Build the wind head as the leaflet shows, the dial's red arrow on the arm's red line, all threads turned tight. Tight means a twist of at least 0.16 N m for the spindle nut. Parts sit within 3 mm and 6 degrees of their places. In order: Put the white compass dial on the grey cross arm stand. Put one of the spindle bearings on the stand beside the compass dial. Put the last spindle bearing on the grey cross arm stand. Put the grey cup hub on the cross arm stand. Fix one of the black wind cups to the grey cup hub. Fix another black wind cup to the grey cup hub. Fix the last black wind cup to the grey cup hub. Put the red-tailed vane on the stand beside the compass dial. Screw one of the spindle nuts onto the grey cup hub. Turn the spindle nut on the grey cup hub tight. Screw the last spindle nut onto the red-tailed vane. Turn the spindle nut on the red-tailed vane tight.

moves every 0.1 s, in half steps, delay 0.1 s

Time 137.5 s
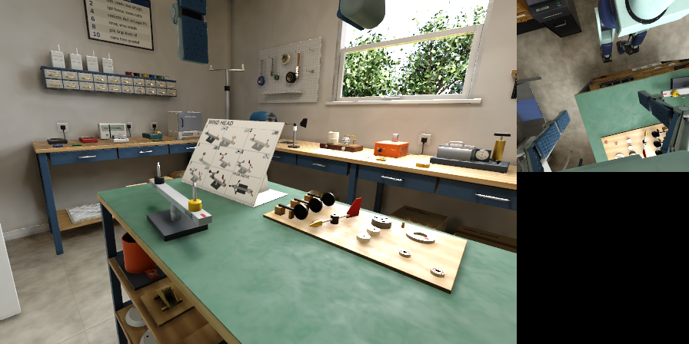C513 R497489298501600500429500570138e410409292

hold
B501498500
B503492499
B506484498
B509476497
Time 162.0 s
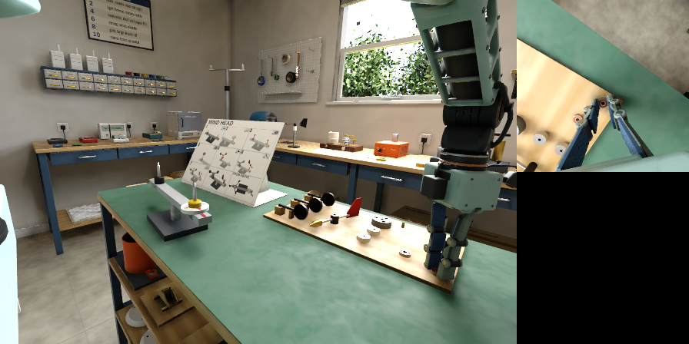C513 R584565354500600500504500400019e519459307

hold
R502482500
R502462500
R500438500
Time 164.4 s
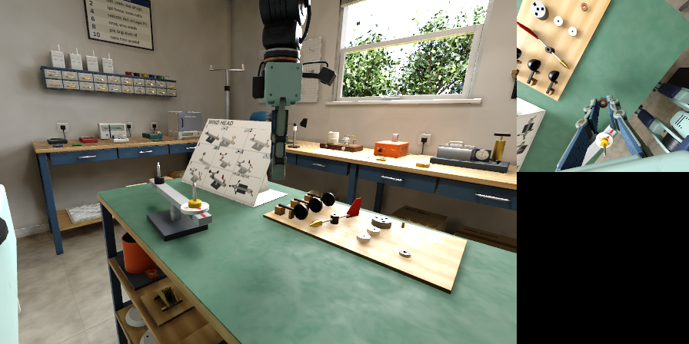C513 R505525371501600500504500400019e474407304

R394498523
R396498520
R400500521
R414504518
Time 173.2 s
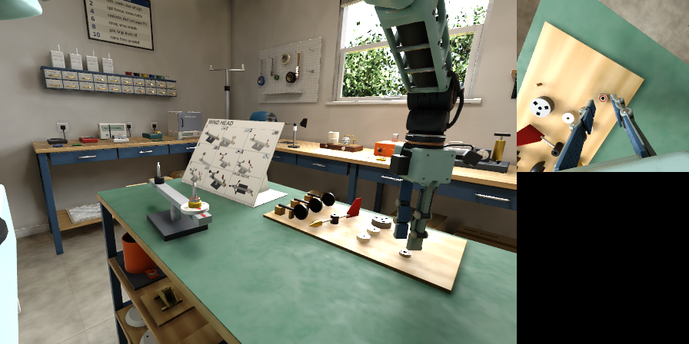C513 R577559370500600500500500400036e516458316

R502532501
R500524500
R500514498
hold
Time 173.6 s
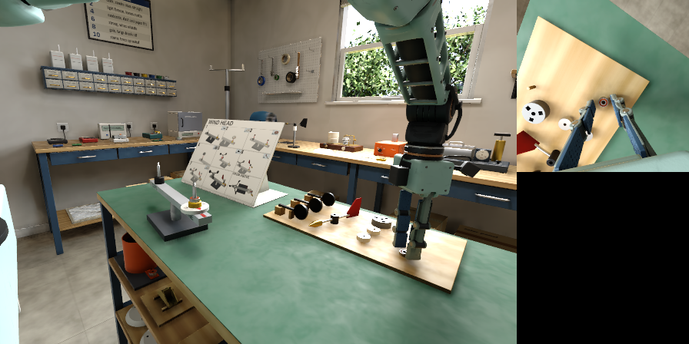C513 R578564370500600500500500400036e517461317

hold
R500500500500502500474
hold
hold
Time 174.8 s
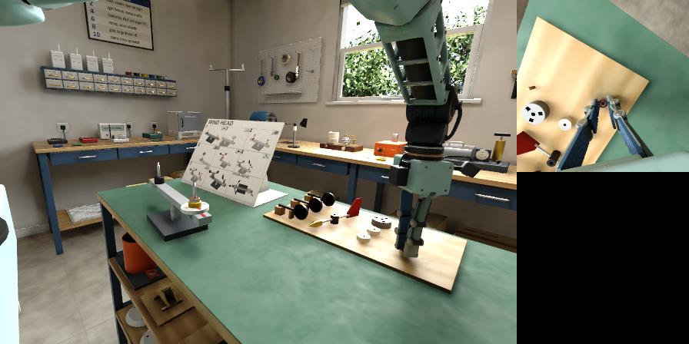C513 R578561370501600500499500400019e516458316

R500428500
R499410502
R491402504
R476402510
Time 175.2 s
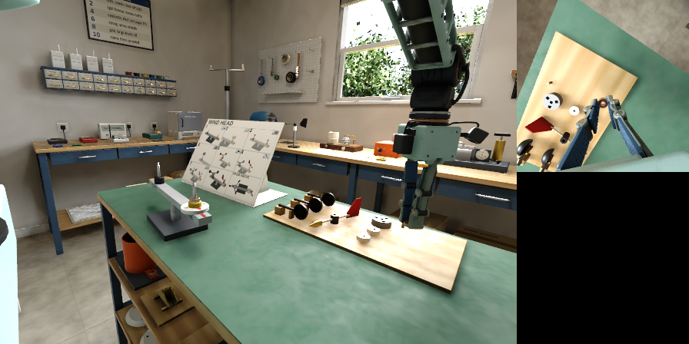C513 R577543370501600500499500400019e513449315

R459408516
R436428523
R419448531
R410470535
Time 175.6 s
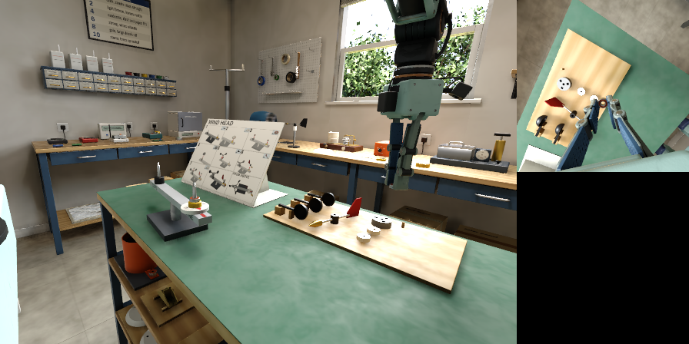C513 R567528374501600500500500400019e507439314

R404486539
R404496539
R400498538
R403498535
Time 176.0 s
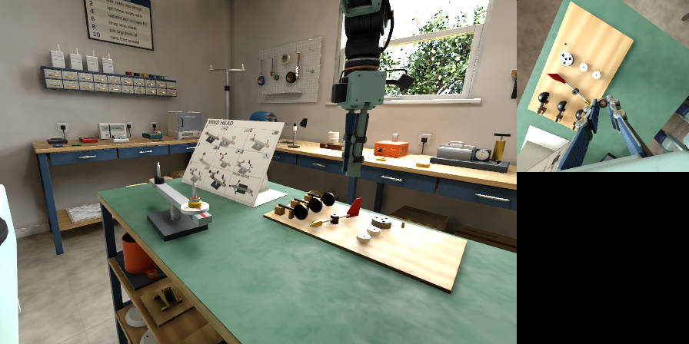C513 R546525382501600500500500400019e498428315

R402500537
R402500539
R400500540
R402498537
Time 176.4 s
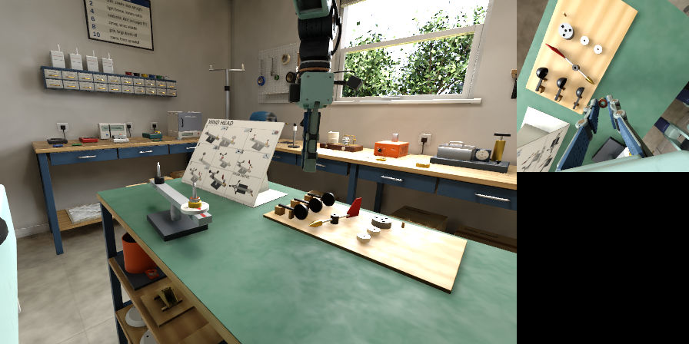C513 R522525392501600500500500400019e487420319

R404500537
R402500537
R404500537
R404498539
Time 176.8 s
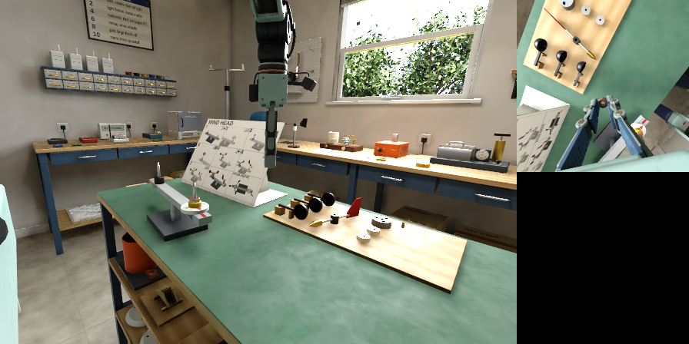C513 R500525400501600500499500400019e479418323

R402500539
R400500538500498502500
R402500537
R402498537
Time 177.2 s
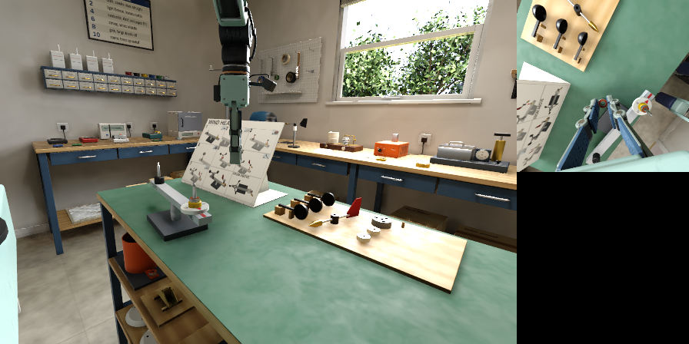C513 R482525407500600500500500400019e474417328

R402500539
R402500539
R402502537
R402500537
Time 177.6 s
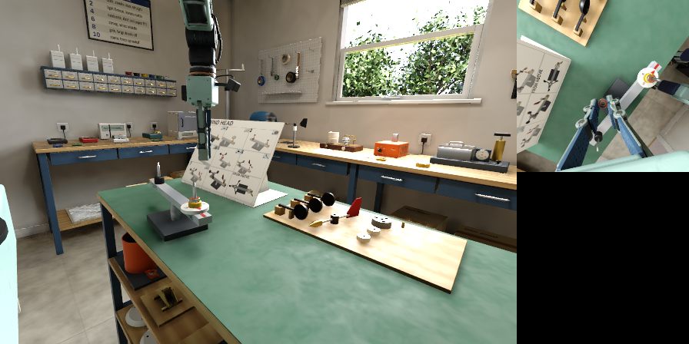C513 R460525415500600500500500400019e466419335

R404500537
R404500539
R408502536
R421504531
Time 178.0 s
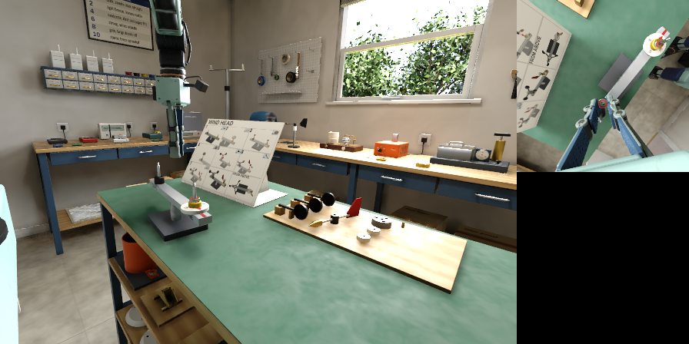C513 R437525424500600499500499400019e456424345

R436506525
R457510516
R478514509
R491512504
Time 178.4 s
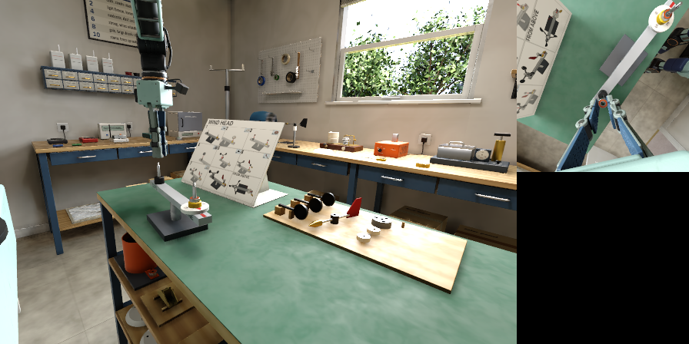C513 R427527428500600500500500400019e451427349

hold
R498500500
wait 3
R500502498
R499506496500500498500
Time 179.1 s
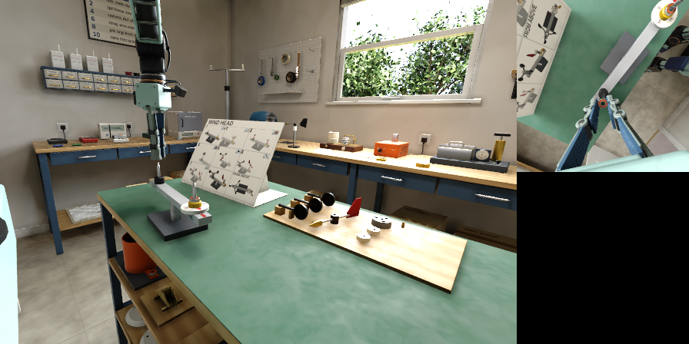C513 R426528428499600500500500400019e451428350

R498508499
R498510500
R500512500
R500512500
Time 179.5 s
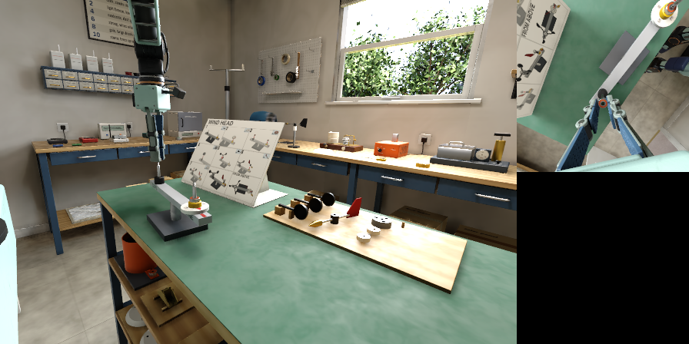C513 R426529428500600500500500400019e450428350

R500512500
R500510500
R500510500
R500510500
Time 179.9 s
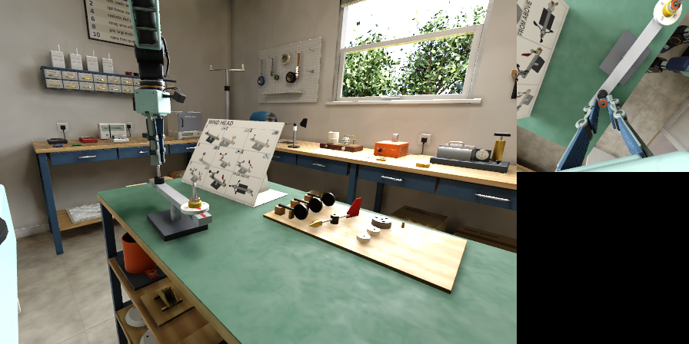C513 R426532428500600500500500400019e450429351

R500512500
R500512500
R500510500
R500510500
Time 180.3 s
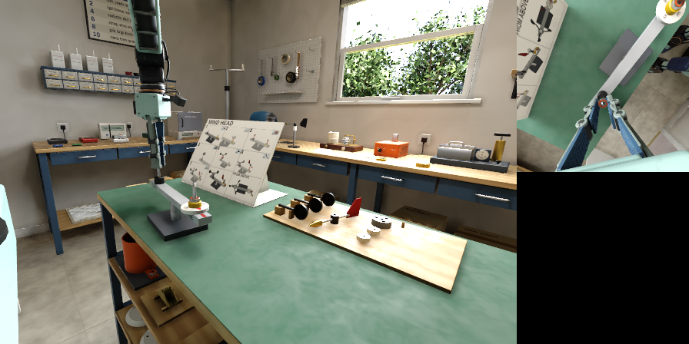C513 R426534428500600500500500400019e450430352

R500510500
R500512498
R500512498
R498512500
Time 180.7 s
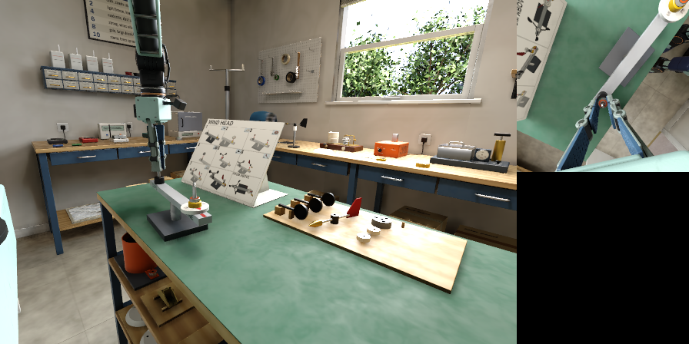C513 R426537428500600500500500400019e451431352

R498512500
R500512500
R500510500
R500510500
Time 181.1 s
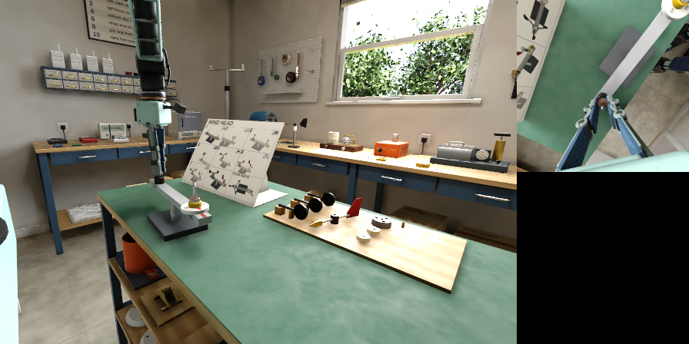C513 R426539428500600500500500400019e451432353

R500510500
R498510500
R498512500
R500500500
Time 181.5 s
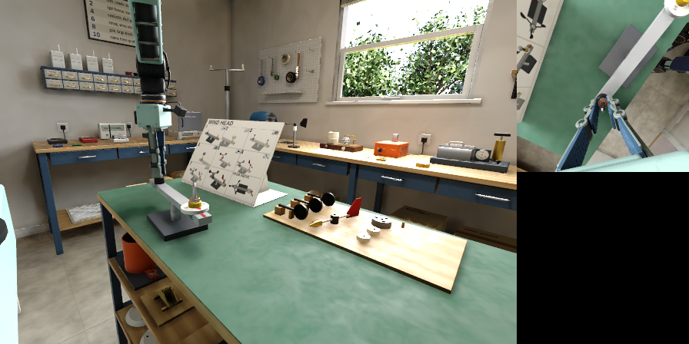C513 R426541428500600500500500400019e451432354

hold
hold
hold
hold
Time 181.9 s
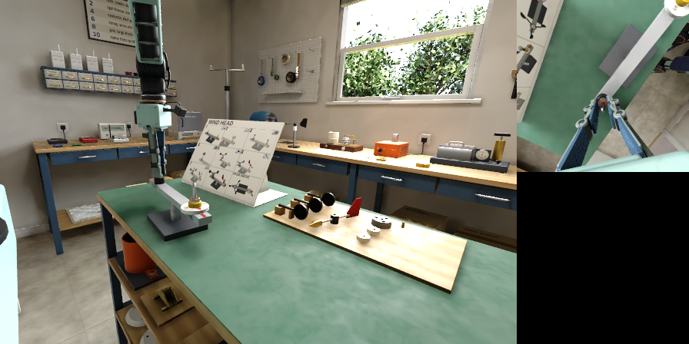C513 R426541428500600500500500400019e451432353

hold
R500500500500500500517
hold
hold
hold
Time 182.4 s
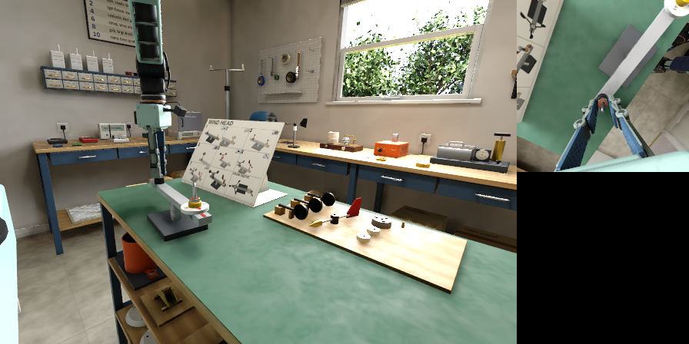C513 R426541428500600500500500400036e451432353

R500498500
R500482500
R500460500500500500528
R514442499
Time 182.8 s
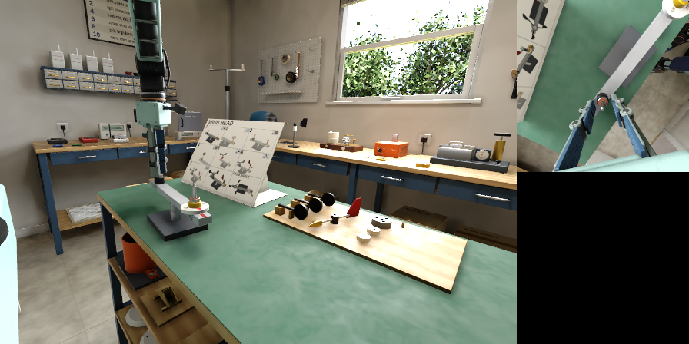C513 R426538428500600500500500400038e451432353

R532438495
R564454491500498498500
R591478487499498496500
R604498486499498496500
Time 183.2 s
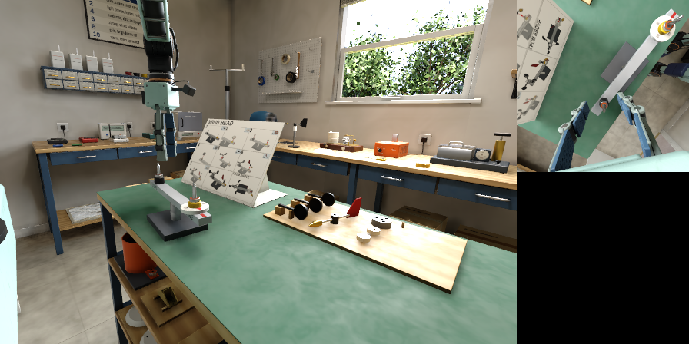C513 R439527426502600500501500400064e456425346

R604500486499498494500
R607500485501496494500
R607500483501496494500
R605500484499498494500
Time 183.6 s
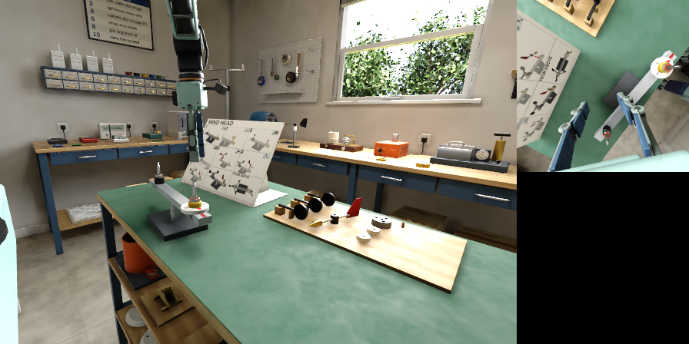C513 R459527423505600501503500400064e462424343

R604500486499498494500
R604500486501496496500
R604500486501496496500
R604500486501498494500
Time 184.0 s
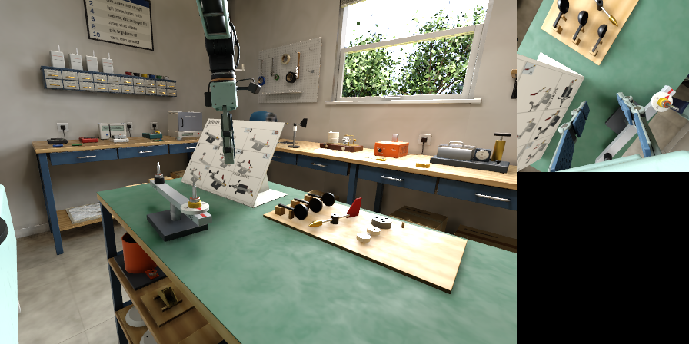C513 R482527420508600501506500400064e470424339

R605502486501498494500
R603502484501498494500
R605500484501496494500
R605500486501496494500
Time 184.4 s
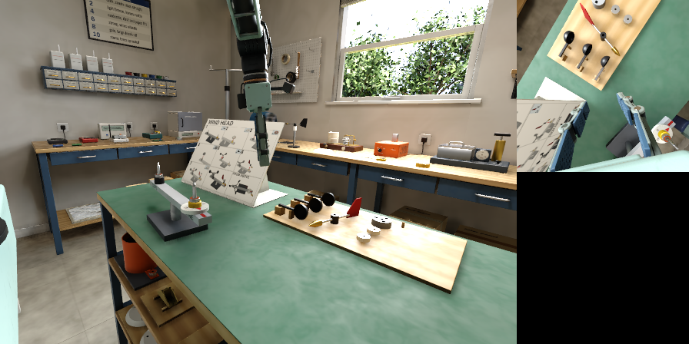C513 R507527416513599501508500400064e479427336

R605500486
R604500486501498494500
R607500483501496494500
R605500486501496494500
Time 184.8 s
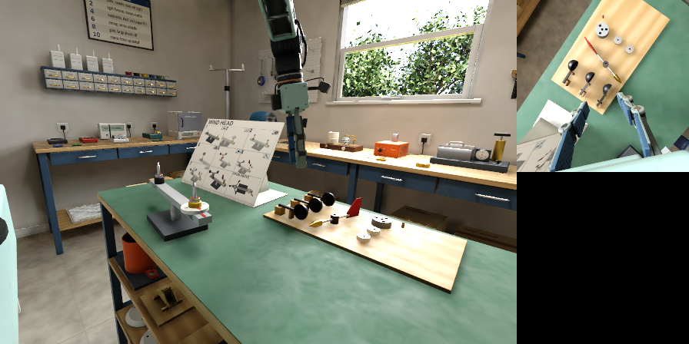C513 R527527414516599501510500401064e485431335

R605502486501498494500
R605502486501498494500
R604504486503496493500
R604510486503496493500
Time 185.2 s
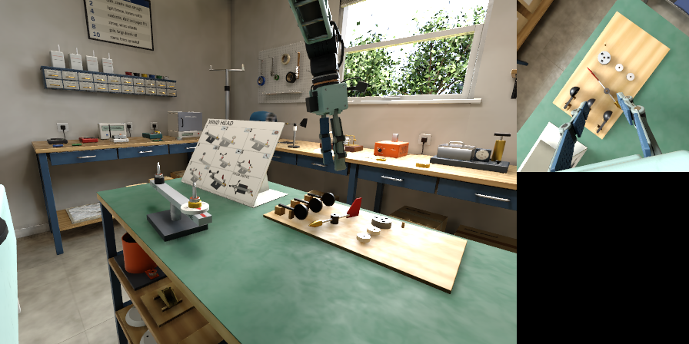C513 R553527410520598502513500401064e495441335

R604520486501498494500
R593538486501498494500
R586554488
R570572492
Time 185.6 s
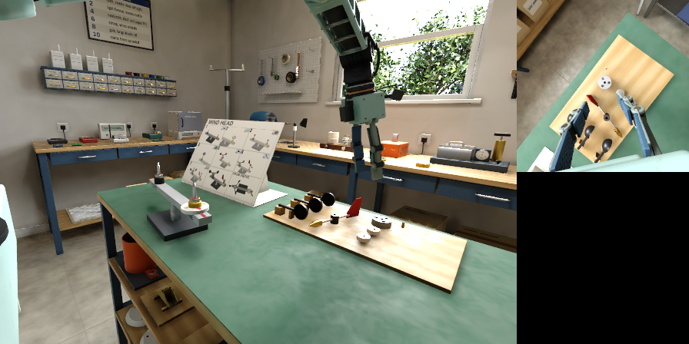C513 R574535407523597503514500401064e503457337

R550584494
R528582498
R515570501
R505550503
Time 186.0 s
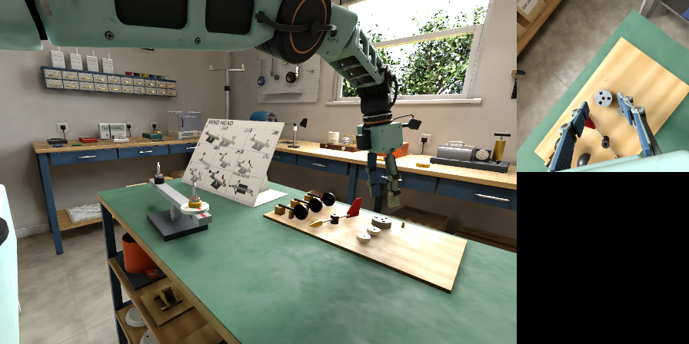C513 R581550406523597503514500401064e505471340

R500534502
R500516502
R500508500
R500504500
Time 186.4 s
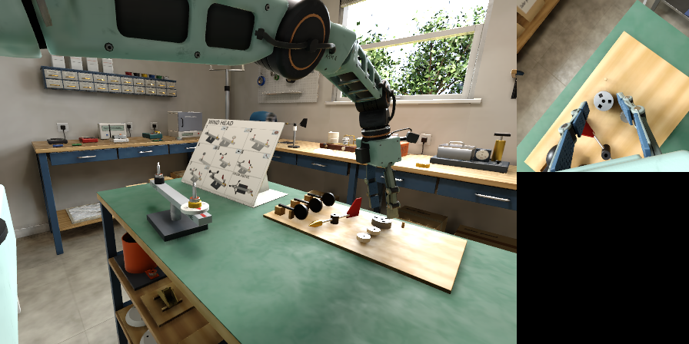C513 R581556406523597503514500401064e506475340

hold
hold
hold
R500504500
R500508500
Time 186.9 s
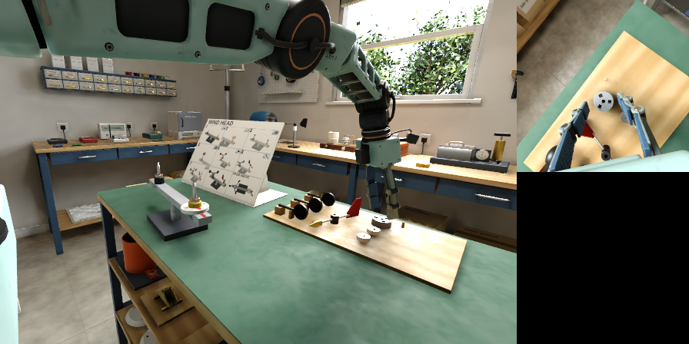C513 R581557406524597503514500401064e506475340

R502512500
R502512501500498498500
R500510502
R500508500
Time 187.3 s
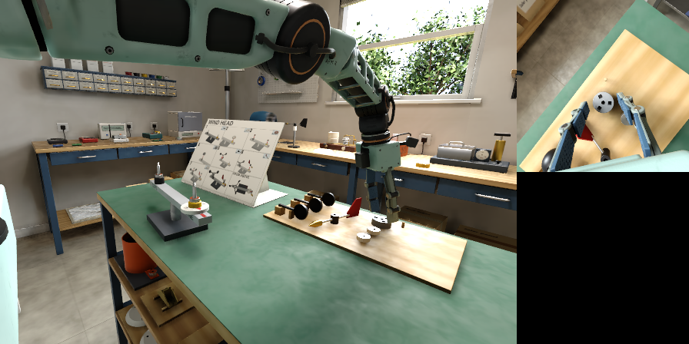C513 R582559406524597503515499401064e506477340

R500510498
R500512500
R500510500
R500510500
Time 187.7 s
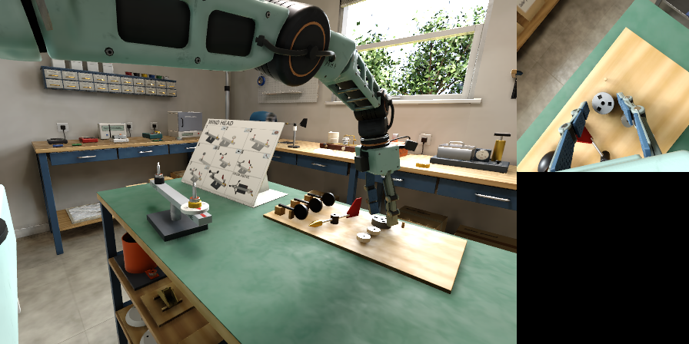C513 R582561406524597503515499401064e506478340

R500510500
R500510502
R500508502
R500504500
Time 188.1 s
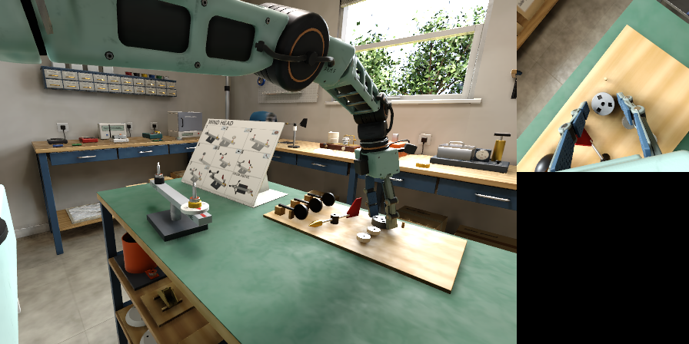C513 R582563406524597503515499401064e506479341

hold
R500498500500500500472
hold
hold
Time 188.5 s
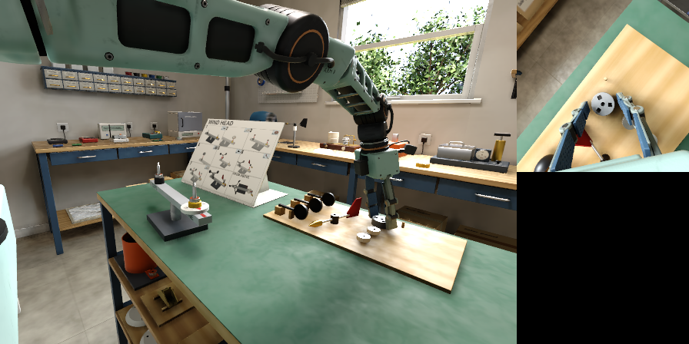C513 R582563406524597503515499401059e506479341

hold
hold
hold
hold
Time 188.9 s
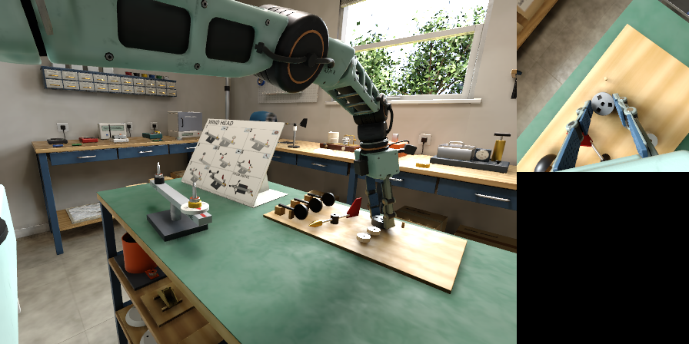C513 R582563406524597503515499401046e506479341

hold
R500482500
R500460500
R500436500
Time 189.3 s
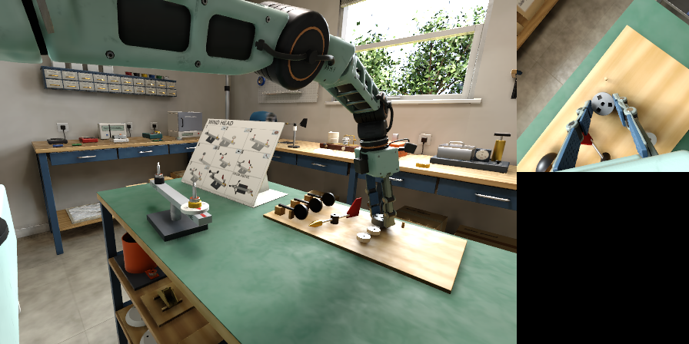C513 R582561406524597503515499401046e506479341

R498422499
R496408499
R488398501
R470398505500502502500
